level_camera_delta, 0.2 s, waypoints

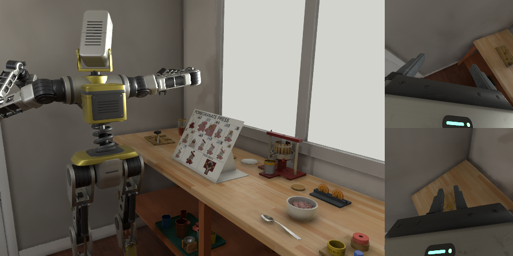R -203 224 2073, -10 64 76, 99 0 13, 24. L -885 172 1728, 3 64 76, 100 0 -5, 110. Base. Camera 551, 0 22 98, 100 0 0

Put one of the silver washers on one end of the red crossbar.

R496516499 L499500500500500499500 B500500500
